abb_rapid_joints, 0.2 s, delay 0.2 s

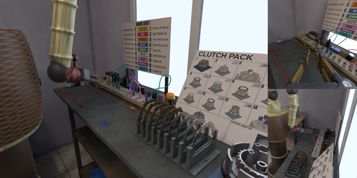R joints 17 27 85 80 126 77 -21, 462 95 111, 72 60 -35, 68 -72 16, 20. Torso joints 419. Camera 104 -704 330, 59 74 -31, 77 -63 -3
MoveAbsJ [17.0,27.5,85.5,79.9,126.4,76.8,-21.2], vmax, fine, tool0;
g_MoveTo 20.3;
Set_torso [418.5];

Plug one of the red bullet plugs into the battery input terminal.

MoveAbsJ [12.1,21.0,79.0,81.8,100.4,59.6,-31.0], vmax, fine, tool0;
